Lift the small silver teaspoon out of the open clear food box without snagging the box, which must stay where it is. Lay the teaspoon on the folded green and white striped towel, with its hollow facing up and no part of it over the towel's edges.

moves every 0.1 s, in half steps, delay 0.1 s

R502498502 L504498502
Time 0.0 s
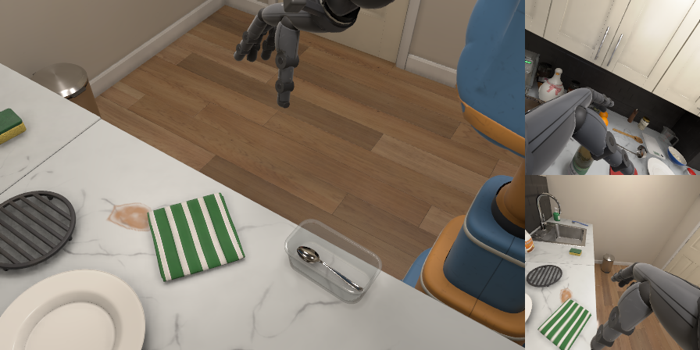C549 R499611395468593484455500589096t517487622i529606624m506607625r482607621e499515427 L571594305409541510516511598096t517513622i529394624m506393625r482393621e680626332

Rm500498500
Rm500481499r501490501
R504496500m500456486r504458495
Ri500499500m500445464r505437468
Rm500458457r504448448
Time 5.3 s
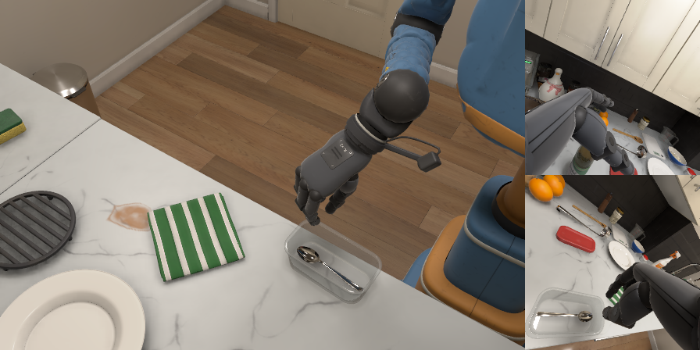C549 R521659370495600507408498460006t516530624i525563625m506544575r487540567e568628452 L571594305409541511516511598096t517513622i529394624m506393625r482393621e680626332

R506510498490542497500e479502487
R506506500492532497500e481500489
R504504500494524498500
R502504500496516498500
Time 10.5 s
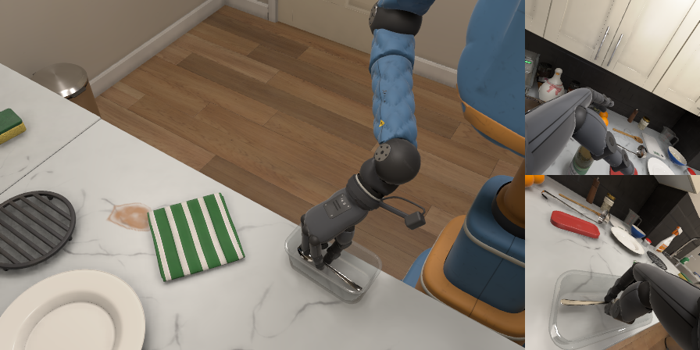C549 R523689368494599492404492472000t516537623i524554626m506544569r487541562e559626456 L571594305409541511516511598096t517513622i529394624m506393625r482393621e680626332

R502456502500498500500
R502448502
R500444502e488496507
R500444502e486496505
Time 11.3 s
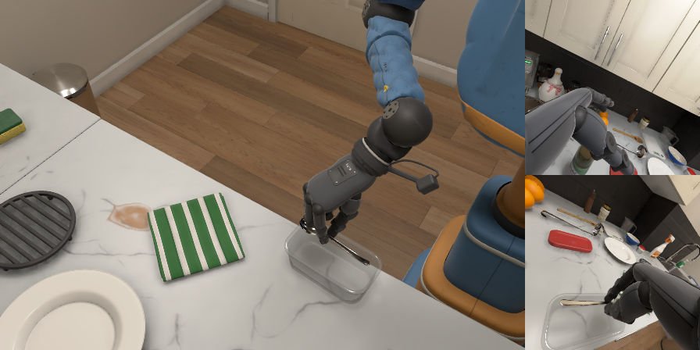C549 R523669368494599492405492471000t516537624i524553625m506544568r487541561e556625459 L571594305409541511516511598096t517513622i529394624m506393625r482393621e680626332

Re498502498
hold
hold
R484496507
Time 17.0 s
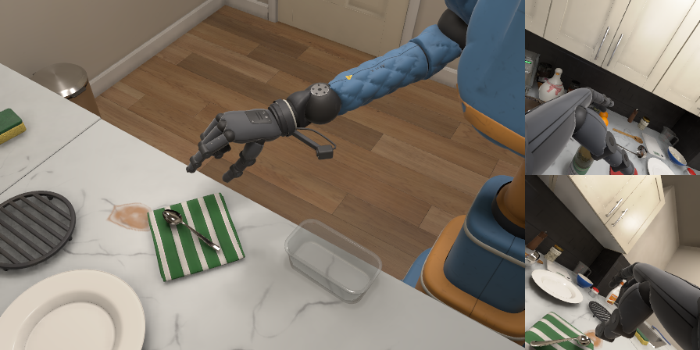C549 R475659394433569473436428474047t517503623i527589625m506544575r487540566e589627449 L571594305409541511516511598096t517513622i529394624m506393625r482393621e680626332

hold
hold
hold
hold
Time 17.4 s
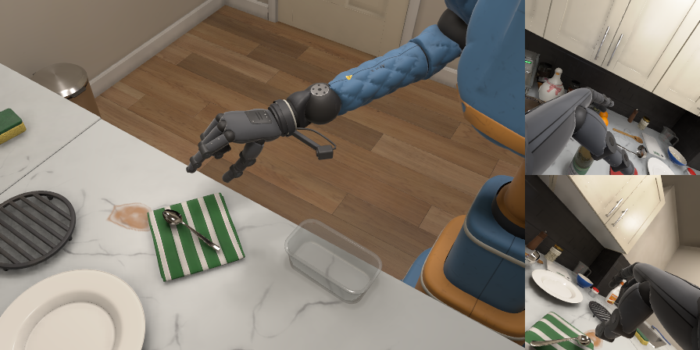C549 R475659394433569473436428474047t517503623i527589625m506544575r487540566e589627449 L571594305409541511516511598096t517513622i529394624m506393625r482393621e680626332

hold
hold
hold
hold
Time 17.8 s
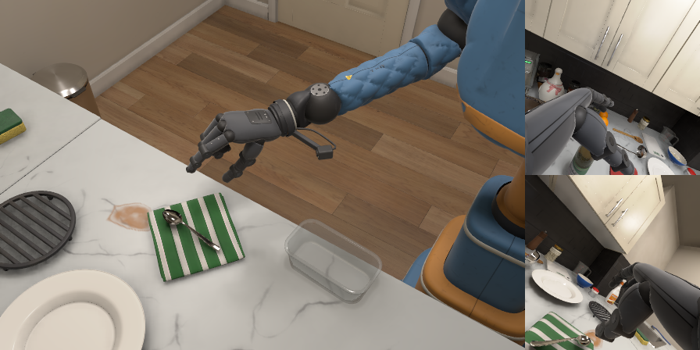C549 R475659394433569473436428474047t517503623i527589625m506544575r487540566e589627449 L571594305409541511516511598096t517513622i529394624m506393625r482393621e680626332

done
